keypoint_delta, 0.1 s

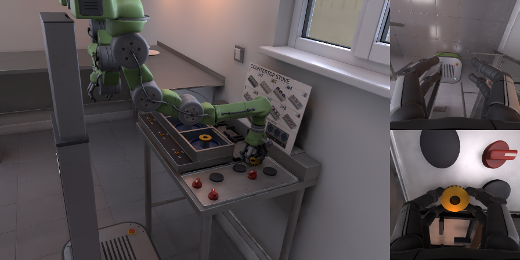R 289 705 1190, 0 100 0, -85 0 -53, 39, tips 19 -28 146, 18 28 146, -18 27 146, -18 -26 146. L -480 608 1622, 0 100 0, 87 0 49, 60, tips 18 38 147, 18 -38 146, -18 -38 146, -18 38 146. Base. Camera 728, 2 43 90, 100 -5 0

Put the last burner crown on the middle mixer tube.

R500492500486500492512500508t500516495i500477492m500479493r500519493 L500500500503500502495500498t500500500i500499501m500499501r500501501 B500500500
